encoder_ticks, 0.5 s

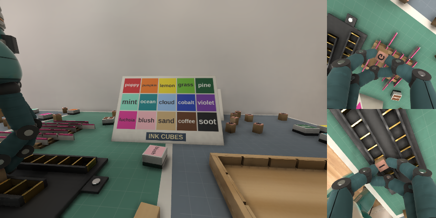R joints 151 5 -94 93 114 -65 138, 276 207 34, 4 0 -100, 89 -46 4, 0, tips 0 -13 145, 12 15 147, -12 -11 127. L joints 125 111 -90 125 -75 86 68, 398 369 90, 0 -1 -100, 88 47 0, 0, tips 0 14 145, 12 -15 147, -12 11 127. Torso joints 348. Base. Camera 183 8 125, 98 9 -19, 9 -100 0
3771,2106,974,3100,3351,1310,3624,0,0,-13,145,12,15,147,-12,-11,127,3472,3305,1029,3468,1200,3026,2823,0,0,14,145,12,-15,147,-12,11,127,348,0,0,2048

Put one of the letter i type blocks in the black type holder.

3771,2106,974,3101,3350,1310,3624,13,0,-23,145,12,21,146,-12,-13,127,3472,3305,1029,3468,1200,3026,2823,0,0,5,142,12,-6,144,-12,13,126,348,0,0,2048
